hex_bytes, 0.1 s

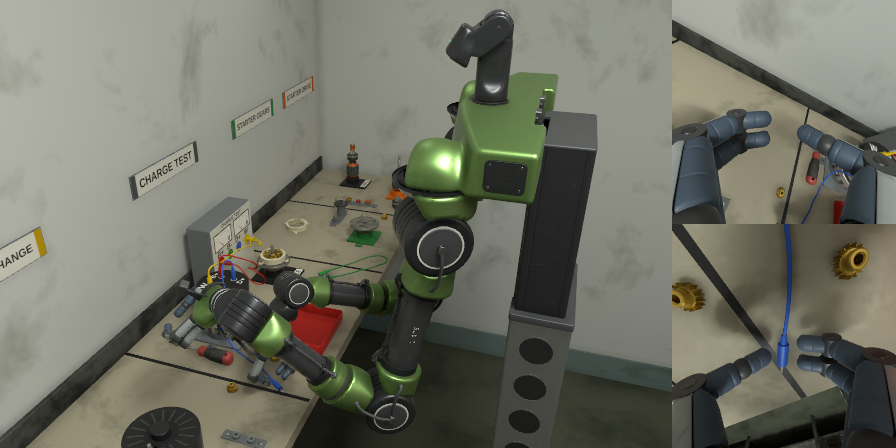R -160 950 1080, 0 100 0, 71 0 71, 24, tips 0 -21 129, 12 21 131, -12 20 131. L -346 708 981, -81 54 23, 8 -29 95, 25, tips 0 22 129, 12 -21 130, -12 -21 130. Base. Camera 964, -1 44 90, 100 2 0

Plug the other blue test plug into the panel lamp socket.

8017FF82D7FB7FD80ECDD800800800800800800800800800800800800800800800CC4800800800800800800800800800800800800
